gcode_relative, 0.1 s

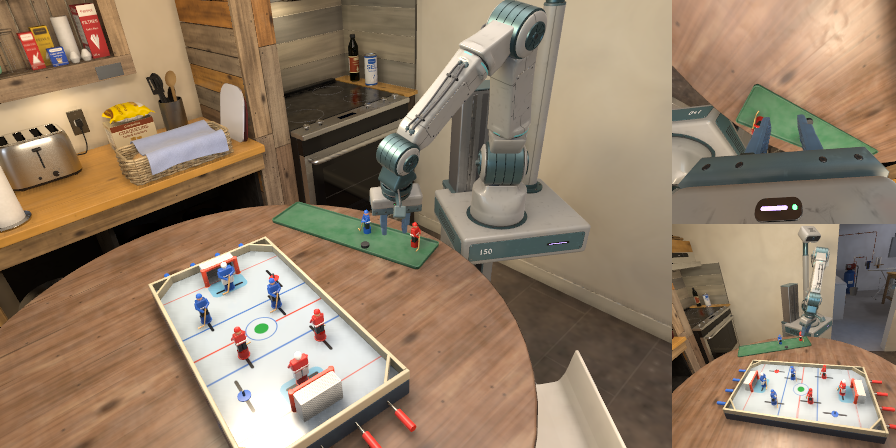R 237 -329 1086, -27 0 -96, -2 -100 1, 38. Base. Camera 1148 -494 1677, -85 3 -52, 8 99 -8

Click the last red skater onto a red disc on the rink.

G91 G1 X-17.9 Y13.5 Z-2.3 A0.0 B-0.3 C-8.7 S37.7
